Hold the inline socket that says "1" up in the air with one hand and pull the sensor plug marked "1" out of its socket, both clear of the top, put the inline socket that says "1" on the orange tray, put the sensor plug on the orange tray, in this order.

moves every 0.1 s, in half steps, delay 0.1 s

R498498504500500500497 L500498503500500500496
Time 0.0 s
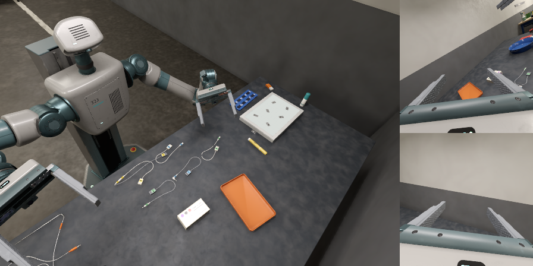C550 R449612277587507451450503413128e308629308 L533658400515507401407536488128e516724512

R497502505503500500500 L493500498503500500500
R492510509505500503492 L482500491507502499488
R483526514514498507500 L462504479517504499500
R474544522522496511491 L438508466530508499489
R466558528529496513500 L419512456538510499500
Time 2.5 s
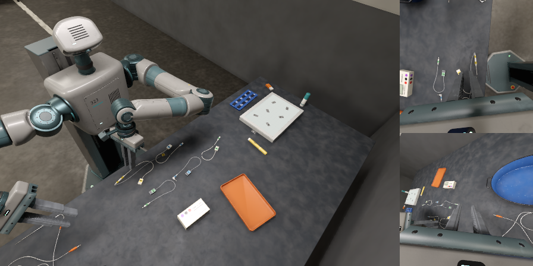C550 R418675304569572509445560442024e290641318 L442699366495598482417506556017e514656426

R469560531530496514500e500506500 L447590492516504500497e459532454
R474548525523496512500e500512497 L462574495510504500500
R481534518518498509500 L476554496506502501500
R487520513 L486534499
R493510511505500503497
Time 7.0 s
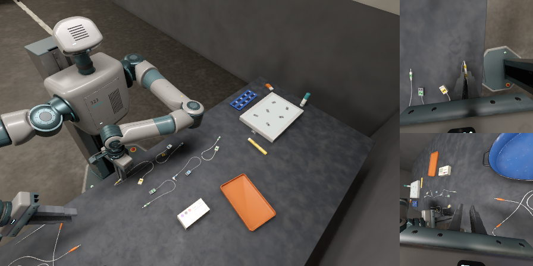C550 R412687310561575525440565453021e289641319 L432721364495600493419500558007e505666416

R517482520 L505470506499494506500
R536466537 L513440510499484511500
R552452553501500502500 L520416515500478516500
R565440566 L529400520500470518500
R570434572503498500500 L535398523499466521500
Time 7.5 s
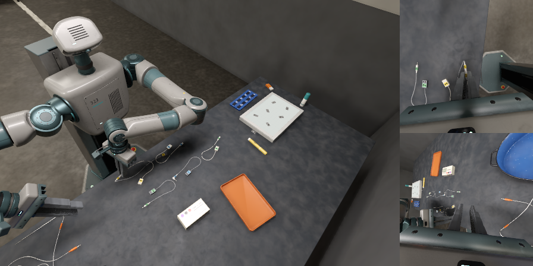C550 R418681316561575525439564453021e293643315 L434712365490599492414495551007e508663419

R566436567 L538406523499466521500
R561440561503500500500e657636395 L535416523499468521500
R560442560 L535420523499468521500
R564438564 L539416525498466523500
R570434572503500500500 L543410530499464524500
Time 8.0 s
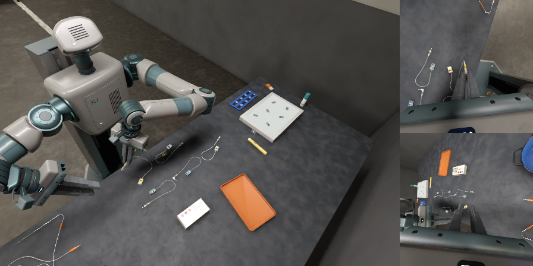C550 R430670328560575527439565454021e318664296 L441694369478597488406482530007e516658429

R574430576 L547404531498462525500
R575430578e672470469 L547402531499460527500
R574428576 L546402530499460527500
R571430576501500502500 L543404530499460527500
R571430576 L543402530498460525500
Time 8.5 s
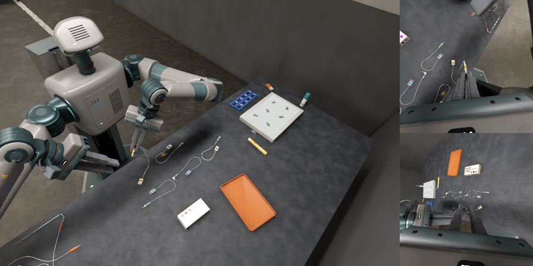C550 R445656342560575527439565455021e356666286 L451675375465591479406465505007e524653443

R571432576503500500500 L546404530498460525500
R571434579 L547402531498460525500
R566436580 L547404531498460525500
R562442581502500499500 L546404530499462527500
R555450582 L543408530498462525500
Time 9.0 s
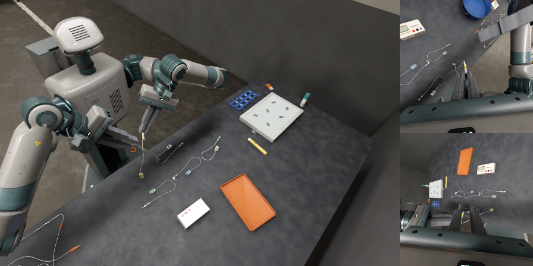C550 R460644357559575529438565456021e384654288 L460656380457584467416449480007e530647458

R547460585503500500500 L539416525498466523500
R539470585 L532430523500472518500
R527480579 L524448516499480514500
R518488566502498499500 L515464511499486508500
R510494549
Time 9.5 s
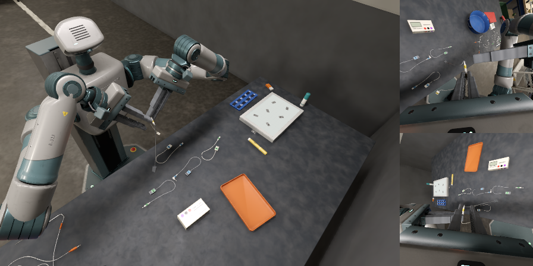C550 R468637373559575529438565457021e402643295 L468642384454578457430438464007e532643469

R504496533
hold
R500498510
R499498506
hold
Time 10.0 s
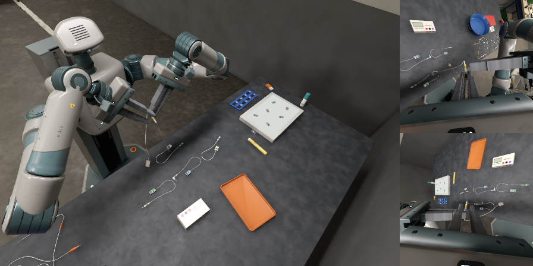C550 R470637378559575530439566456021e407640298 L468640385454577456431438463007e533642470

hold
hold
hold
hold
hold
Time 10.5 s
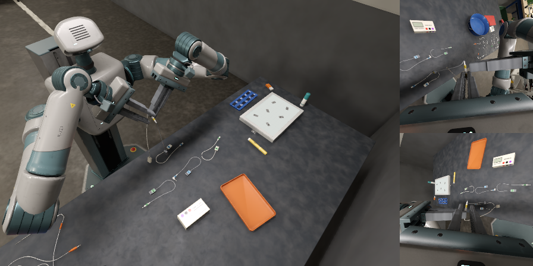C550 R470636378559575530439566456021e407640298 L468640385454577456431438463007e533642470

R497498500
hold
hold
hold
hold
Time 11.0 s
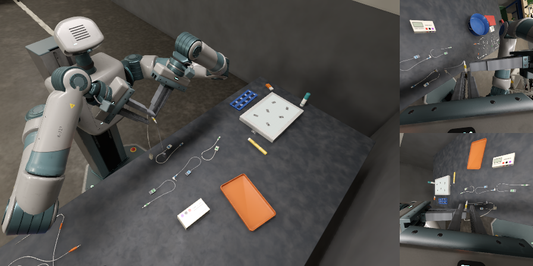C550 R469636378559575530439566456021e407640298 L468641385454577456431438463007e533642470

hold
hold
hold
hold
hold
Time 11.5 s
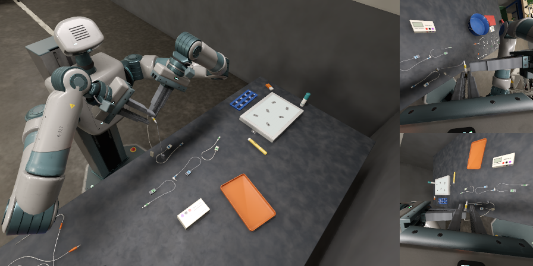C550 R469636378559575530439566456021e407640298 L468641385454577456431438463007e533642470

hold
hold
hold
hold
hold
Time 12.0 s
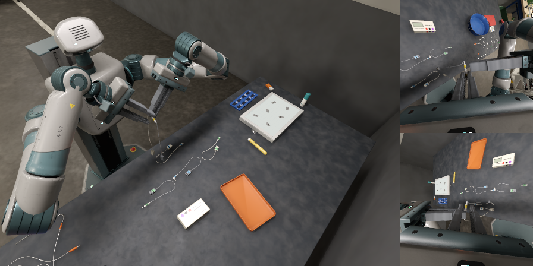C550 R469636378559575530439566456021e407640298 L468641385454577456431438463007e533642470

hold
hold
hold
hold
hold
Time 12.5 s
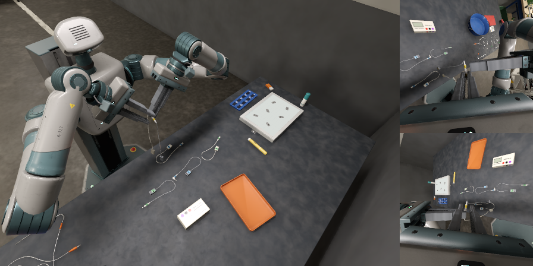C550 R469636378559575530439566456021e407640298 L468641385454577456431438463007e533642470

hold
hold
hold
hold
hold
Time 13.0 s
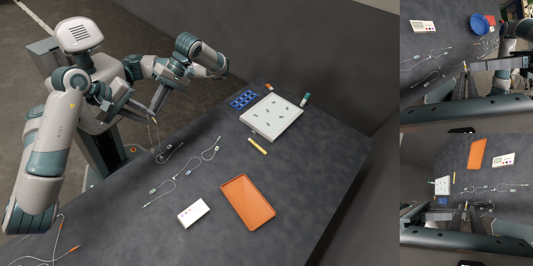C550 R469636378559575530439566456021e407640298 L468641385454577456431438463007e533642470

hold
hold
hold
R500500503
R502506506
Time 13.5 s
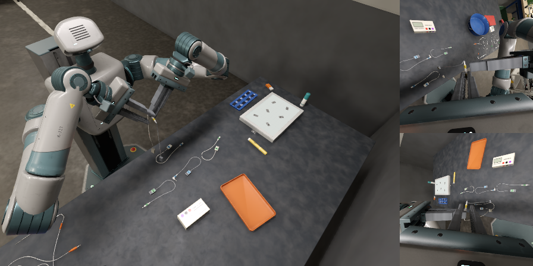C550 R469636378559575530439566456021e407640298 L468641385454577456431438463007e533642470

R506512508500502500497
R512518508
R515520508501502502500
R512518508
R509512508
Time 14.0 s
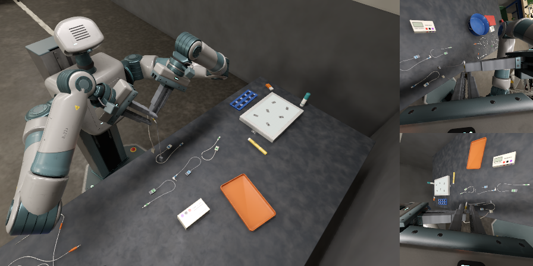C550 R472639379559575530438566457018e408642298 L468641385454577456431438463007e533642470

hold
R503502503 L497498503
hold
R498500501500500500482
hold
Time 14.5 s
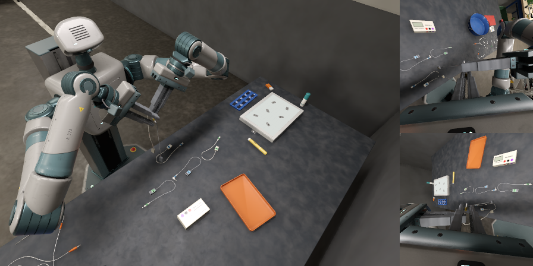C550 R473641379559575530438566458018e409643298 L468641385454577456431438463007e533642470

hold
L498498501
hold
R500498500
R502498496
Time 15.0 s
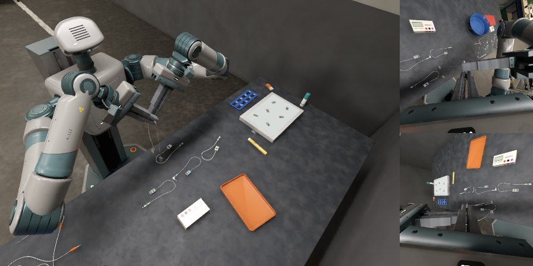C550 R473641379559575530438566458005e409643298 L468641384454577456431438463007e533642470

R505498491
R509498482
R515496474
R519496466499502498500
R519496466
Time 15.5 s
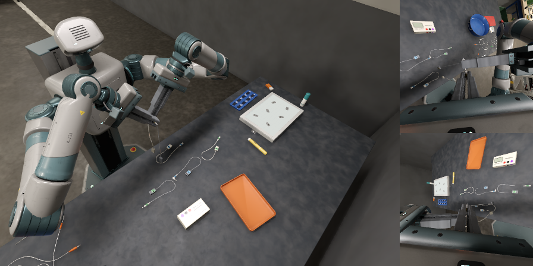C550 R475641376558575531438566458005e409644298 L468641384454577456431438463007e533642470

R515496472
R510496481
hold
hold
hold
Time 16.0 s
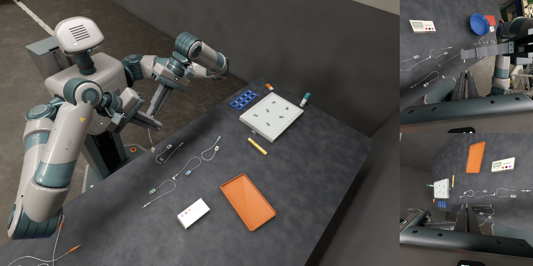C550 R477640372559575530438566458005e407646297 L468641384454577456431438463007e533642470

hold
hold
hold
hold
hold
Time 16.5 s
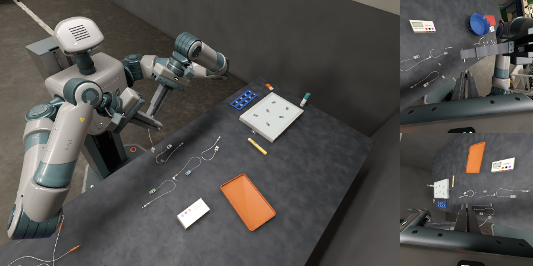C550 R477640372559575530438566458005e407646297 L468641384454577456431438463007e533642470

hold
hold
hold
hold
hold
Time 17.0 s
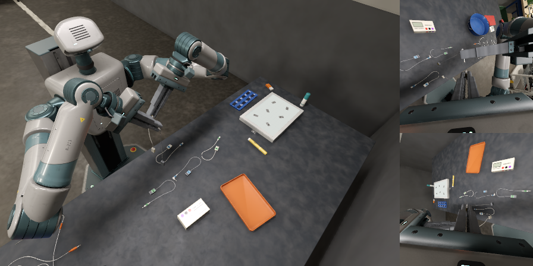C550 R477640372559575530438566458005e407646296 L468641384454577456431438463007e533642470

hold
hold
hold
hold
hold
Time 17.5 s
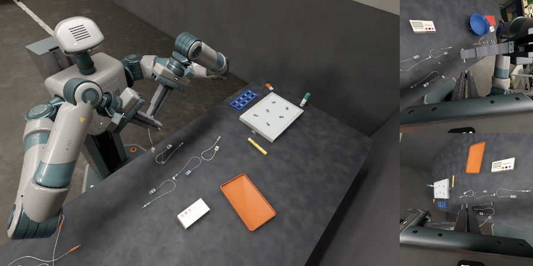C550 R477640372559575530438566458005e407646297 L468641384454577456431438463007e533642470

hold
hold
hold
hold
hold
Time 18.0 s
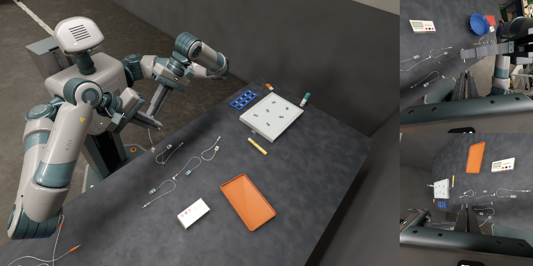C550 R477640372559575530438566458005e407646297 L468641384454577456431438463007e533642470

hold
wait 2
L500498503
R502498499 L503498503
R505498496497500500500 L508498504499500498500
R511500488 L518498503499498496500
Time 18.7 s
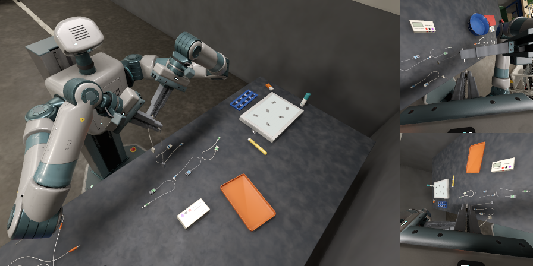C550 R477640372559575530438566458005e407646296 L468641384454577456431438463007e533642470

R516500482494498499500 L531498503499498493500
R524500472493498501500 L544496503500498490500
R529500463490498500500 L557496502498496486500
R538500452487498500500 L571496504499496483500
R545500445484496500500 L582496505499496480500
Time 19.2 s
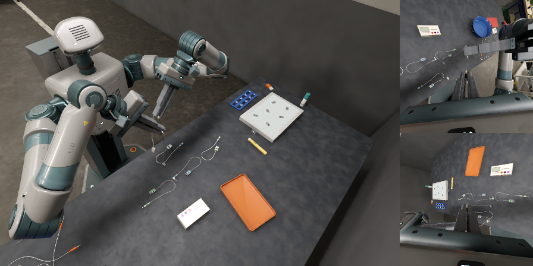C550 R481641367558576528438564455005e408647297 L475640385458579455429441462007e533641472

R553500435482496500500 L595494505498494476500
R559502427480496501500 L608494504498494473500
R566502419477496501500 L622494506497492471500
R571502413477496501500 L630494506497492468500
R574502407476496499500 L634496505496492467500
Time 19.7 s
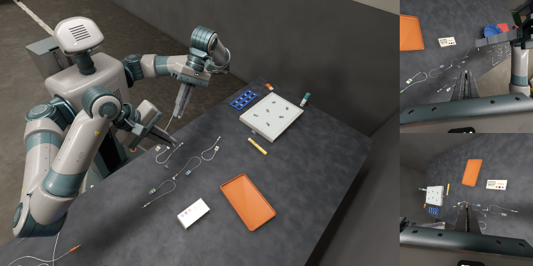C550 R492641354557580521439558445005e410646298 L494640385473584453421452461007e533638477

R573502406476496499500 L636498504497492466500
R573502406474496500500e519484513 L631506501499492467500
R573502406474496500500 L624514496500492469500
R575502406473496499500 L616526492500494472500
R575502406473496499500 L606538487500494474500
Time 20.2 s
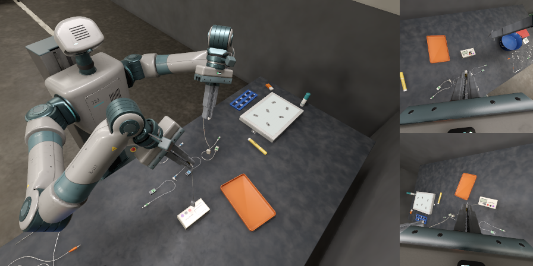C550 R507642335555583510441547435005e414644300 L521640385493587451415469457007e533637482

R575502406473496499500 L598552481501494479500
R573500406474496500500 L589562476502496480500
R571500410476496499500 L579574470503496482500
R566500414477496498500 L570586465504498483500
R561500420479496499500 L561598460505498488500
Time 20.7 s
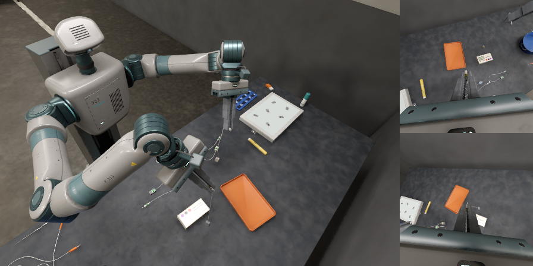C550 R522643316554584498443535426005e421639305 L541651380508587451413482454007e535642482

R555500428480498498500 L554608455505498491500
R547498440483498498500 L548616455506498492500
R540498448484498500500 L544620453506498492500
R532498458486498499500 L543622451508498494500
R524498467 L542622450508498494500
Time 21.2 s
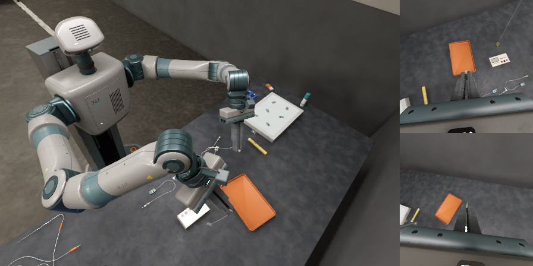C550 R533643302554584490445526421005e427636311 L552673371514588455412490453007e535652477

R518498477493500498500 L541620453506498495500
R511498485494500499500 L538616455505498493500
L535610461505498493500
L530604464
R498496501 L526592468503500495500
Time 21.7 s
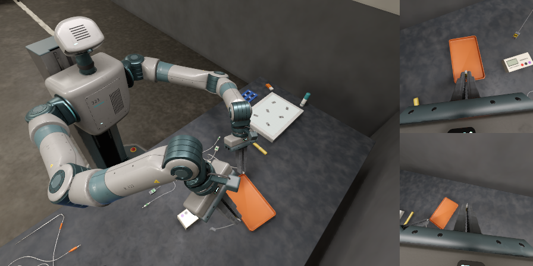C550 R537644297554583486445521419005e430634313 L561697362518590460413496451007e534662469

L522582474505500496500
L516570479
L514558483503498497500
L509544490
L506534492
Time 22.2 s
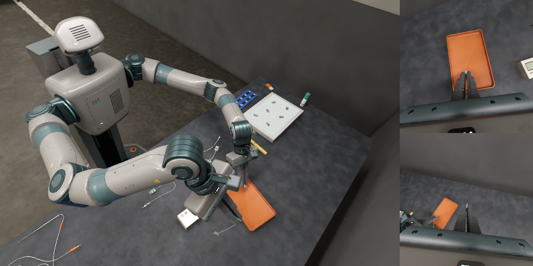C550 R537643297554583485445521419005e430634314 L565714356519591463413499451007e533670463

L505522496
L502514499
hold
hold
hold
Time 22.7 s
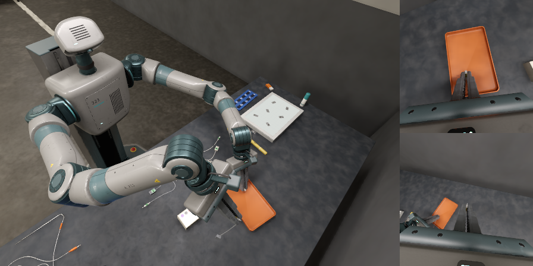C550 R537643297554583485445521419005e430634314 L567719355520591463413499451007e532672461

hold
hold
hold
hold
hold
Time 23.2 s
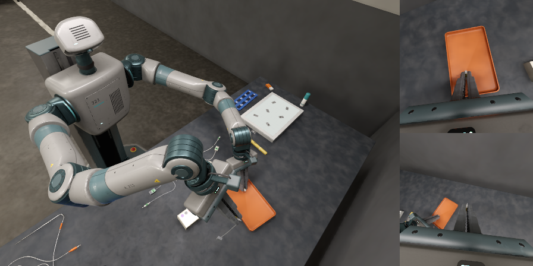C550 R537643297554583485445521419005e430634314 L567719355520591463413499451007e532672461

hold
hold
hold
hold
hold
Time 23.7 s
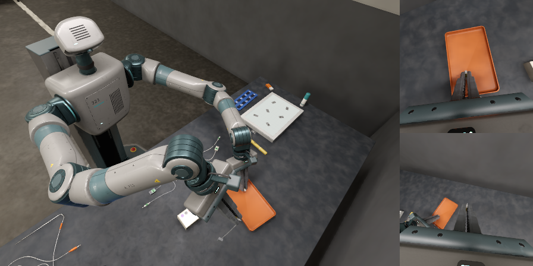C550 R537643297554583485445521419005e430634314 L567719355520591463413499451007e532672461

hold
hold
hold
hold
hold
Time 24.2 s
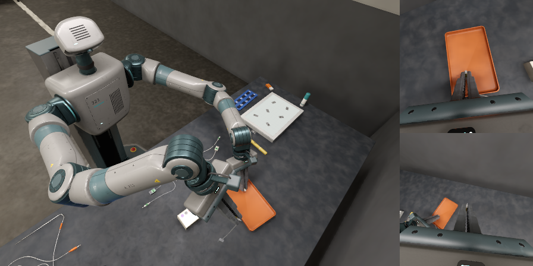C550 R537643297554583485445521419005e430634314 L567719355520591463413499451007e532672461

hold
hold
hold
hold
hold
